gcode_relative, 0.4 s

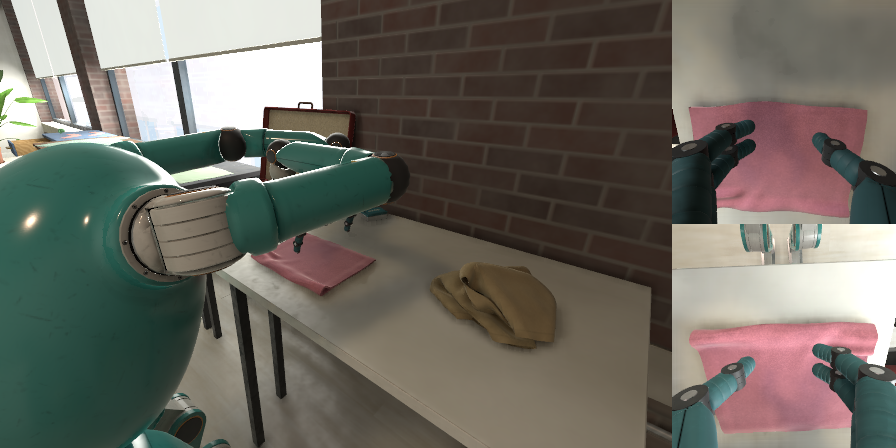R 409 -8 174, -1 0 -100, 0 100 0, 60, tips 0 -40 146, 12 38 147, -12 38 147. L 605 -15 172, 1 1 -100, -2 -100 -1, 60, tips 0 39 146, 12 -38 146, -12 -38 147. Base. Camera -89 -630 552, 69 62 -38, 67 -75 0

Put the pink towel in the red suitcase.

T1 G91 G1 X6.7 Y-2.1 Z-48.6 A0.3 B-0.3 C-0.1 S60.5
T2 G91 G1 X-5.9 Y4.1 Z-49.2 A-0.3 B0.4 C0.4 S60.1
